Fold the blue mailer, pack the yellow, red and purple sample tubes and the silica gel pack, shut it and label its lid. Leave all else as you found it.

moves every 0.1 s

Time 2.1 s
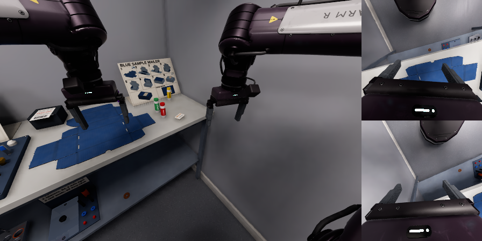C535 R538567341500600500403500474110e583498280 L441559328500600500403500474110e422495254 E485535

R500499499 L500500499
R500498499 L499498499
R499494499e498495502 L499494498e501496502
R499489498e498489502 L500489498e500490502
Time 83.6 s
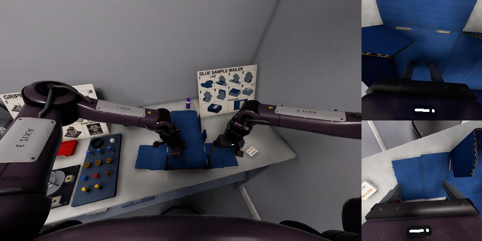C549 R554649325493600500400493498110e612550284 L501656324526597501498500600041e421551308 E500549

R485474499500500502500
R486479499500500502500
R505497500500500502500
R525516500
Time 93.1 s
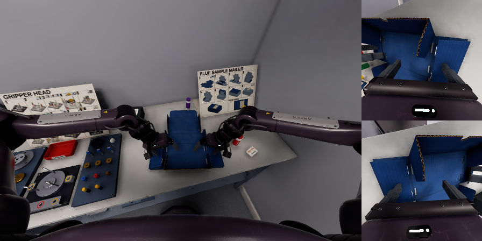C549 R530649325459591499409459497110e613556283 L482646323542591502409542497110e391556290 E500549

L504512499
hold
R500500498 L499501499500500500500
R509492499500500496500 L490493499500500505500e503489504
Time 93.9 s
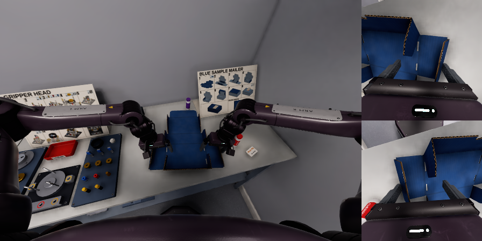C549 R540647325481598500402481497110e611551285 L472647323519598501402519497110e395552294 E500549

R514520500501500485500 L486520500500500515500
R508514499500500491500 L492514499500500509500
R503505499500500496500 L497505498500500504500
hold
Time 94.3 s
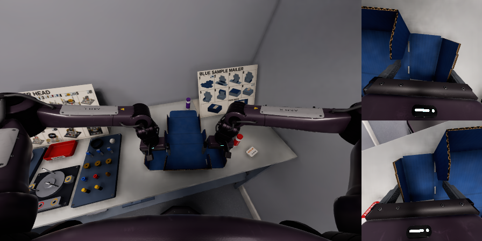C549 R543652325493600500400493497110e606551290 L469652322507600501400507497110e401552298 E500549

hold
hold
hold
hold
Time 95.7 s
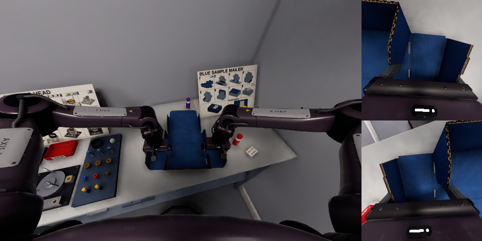C549 R541657325497600500400497497110e601554294 L471657323503600500400503497110e407555301 E500549

R490501498 L509501499
R490499498 L508499499
R490493498e498496502 L509493499e503496502
R489486499500499504500e499491500 L509486499500500496500e499492501
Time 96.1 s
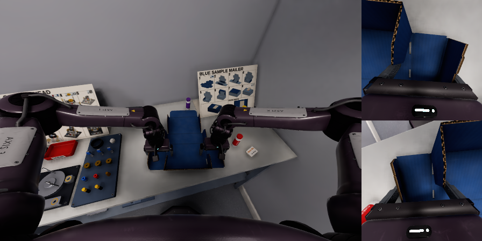C549 R541656325498600500400498497110e600553294 L472656323502600499400502496110e408554302 E500549

R488479499500500505500e504493497 L512479499501500495500
R485475498500500506500e505493496 L514475499501500495500
R482475498500499506500e503491498 L517475499500501494500
R483479498500499506500 L516479500500501494500
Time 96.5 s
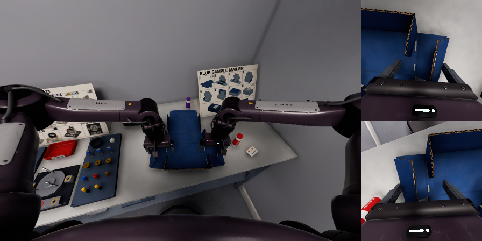C549 R538646325495600500400495497110e601548293 L475646324505600500400505496110e407549302 E500549

R497491499500500508500 L503490499501500492500
R513502498500500508500 L487501497501500492500
R518507486500500501500 L482507485500500499500
R517508475500500495500 L485508474500500505500
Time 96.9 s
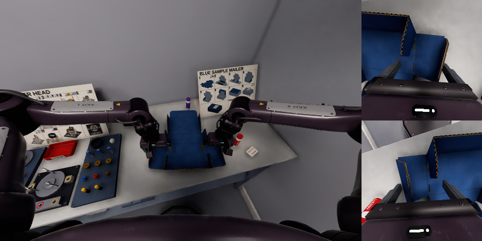C549 R541646322489599499401489497110e608549287 L472646321510599500401510497110e400550297 E500549

R522505480500500495500 L480505478500500505500
R525501490500500497500 L475501488500500503500
R516497497 L483497496
R503490501e499493500 L496491501
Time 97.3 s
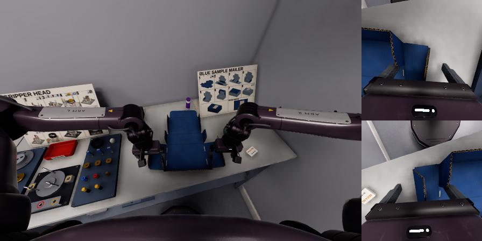C549 R550647318494600499400494497110e612550283 L463647315505600500400505497110e395550294 E500549

R490476507500500502500e497488503 L509477507500500497500e503487501
R482464511500500505500e496487503 L517464513500500495500
R482459515500500506500e495485503 L517459516500500495500
R484461515500498505460 L513461520499500496460
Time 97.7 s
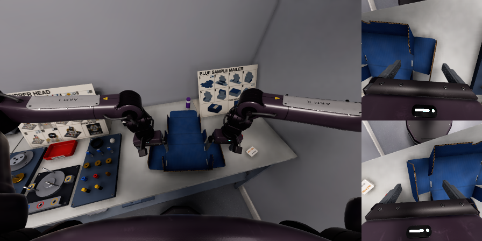C549 R544633322488599500401488497110e611543283 L469633320511599500401511497110e396543293 E500549

R485472506502489504460 L509475528491500500460e527478515
R486483496505479503460 L506488536483500504460e553471527
R487490491507475503500 L506498541483500505500e563479528
R488493489507474503500 L507508542488500504500e562497525
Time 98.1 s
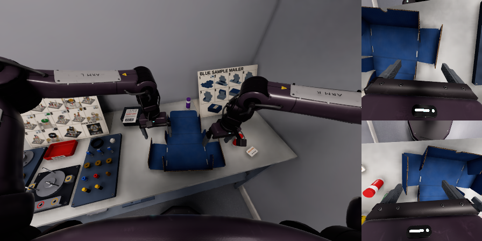C549 R538624322483599502406484470099e611540283 L472626336508598480400507495101e414534302 E500549

R487494487507473503461 L506516541493500503460e562512522
R483496484507472503500 L507523541498501502460
R482499483508471503500 L508530541502502500468
R481503482509469503500 L506523529
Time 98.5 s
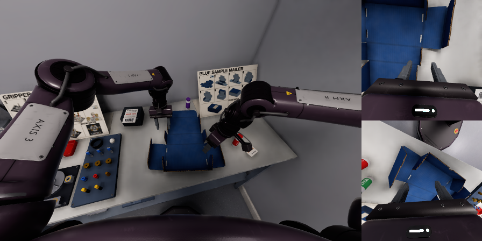C549 R531623316477597505429487431070e612540281 L476636355505596474400504496043e439542309 E500549

R481507480509468504500 L502510511
R481511477510468504500e501505500
R480514475511468504500e501506501 L497500497
R480517476511469505500e499510502
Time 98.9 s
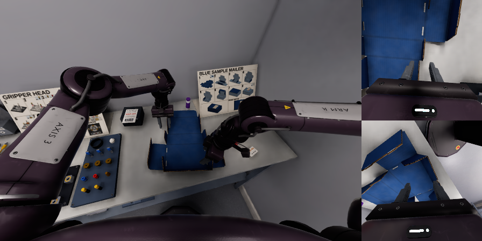C549 R522628307469595506471497404060e612542281 L477639358505597475400504497040e443544310 E500549

R481521476510470505500
R488517482507479504500
R494508491504490502500
hold
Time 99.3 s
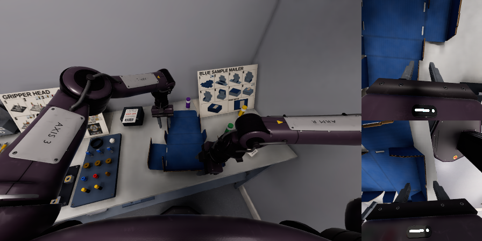C549 R517634300462592506503507400060e612546282 L477639358505597475400504497040e443544310 E500549

hold
hold
hold
hold
L498499497
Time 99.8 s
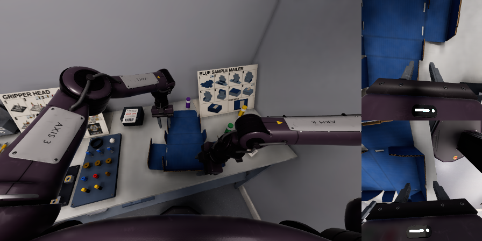C549 R517634300462592506503507400060e612546282 L477639358505597475400504497040e443544310 E500549

hold
hold
hold
R497512499500499500500 L500505496501500500500
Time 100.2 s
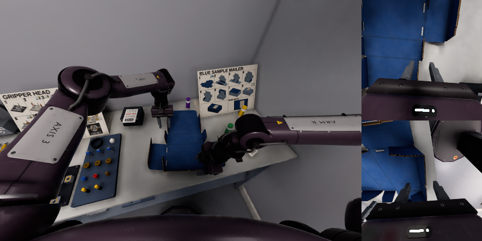C549 R517634300462592506503507400060e612546282 L477638358505597475400504497040e442544310 E500549

R495524499 L501512493
R494528500 L500515493
R494528501 L500515494
R494528501e490511512 L500516494
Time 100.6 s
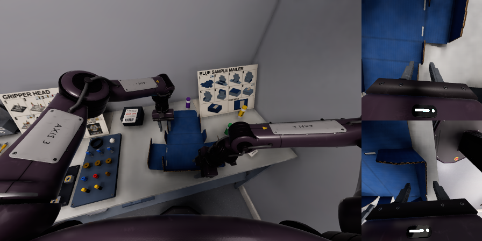C549 R515646300462592505504507400060e609553286 L477645355505597476400504497040e441547310 E500549

R495526501500500499496e489510512 L500516494
R497515504 L500515494
R498504506 L499514494500500500496
R499499508 L499508496
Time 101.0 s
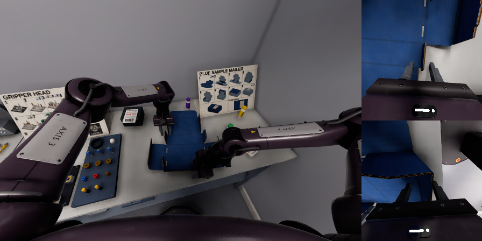C549 R513654302463593505504507400056e606556289 L477652354505597476400504497040e440551310 E500549

R499499508500500500496 L500503498
R499499504
R500499501500500500496 L499499498501500500496
hold
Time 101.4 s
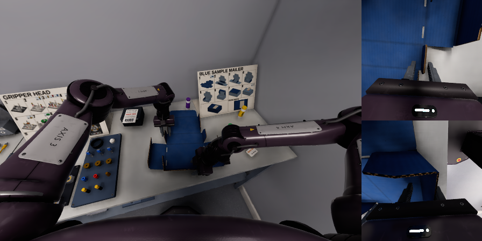C549 R513654305462593505504506400048e605556290 L478653353505597476400504497032e440552310 E500549

R499499499501500500496 L499499498500500500496
hold
R500500498500500500496 L499499499500500500496
hold
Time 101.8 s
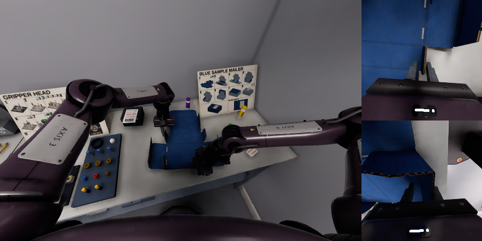C549 R513654305462593505504507400040e605556290 L478653353505597476400504497024e440552310 E500549

R499500499500500500496 L499499498500500500496
hold
R499499499500500500496 L499500498500500500496
hold
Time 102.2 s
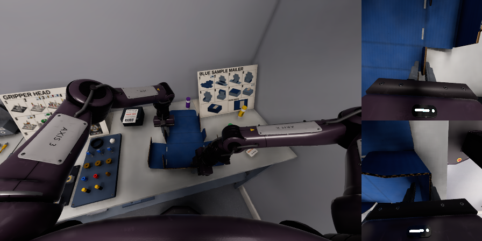C549 R513654305462592505504507400032e605556290 L478653353505597476400504497016e440552310 E500549

R500499499500500500496 L499499498500500500496
hold
R500500499500500500496 L499499499500500499497
hold
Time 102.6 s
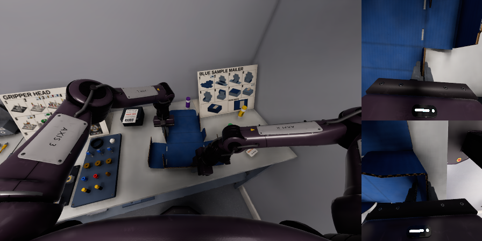C549 R513654305462592505504507400024e606556290 L477653354505597476400504497007e440552310 E500549

R499499499500501500496 L499500498500500500497
hold
R499500499500500500496
hold
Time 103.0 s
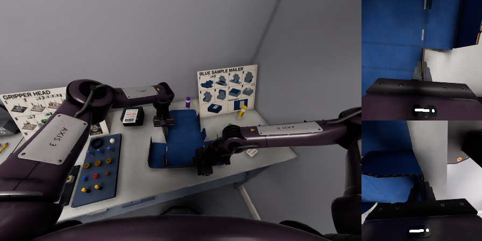C549 R513654305462592505503507400016e606556289 L477653354505597476400504496003e440552310 E500549

R500500499500500500496
hold
R500500498500500499496
hold
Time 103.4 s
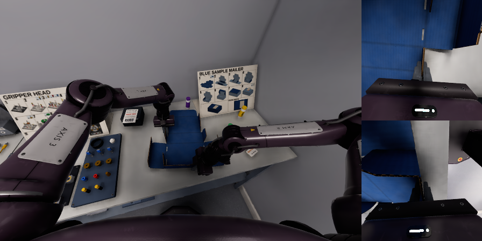C549 R513654305462592506503508400009e606556290 L478653353505597476400504497003e440552310 E500549

R500500497499500500497
hold
R501500496499499500497
hold
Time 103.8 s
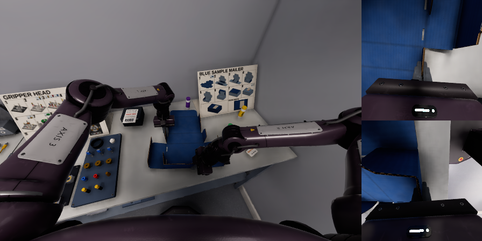C549 R513654306462592507503508400003e606556289 L478653353505597476400505497003e440552310 E500549

L497499500502500501500
R500502496498499499505 L497496498511500501500
R500503496 L497491497520500501500
L497487495524500501500
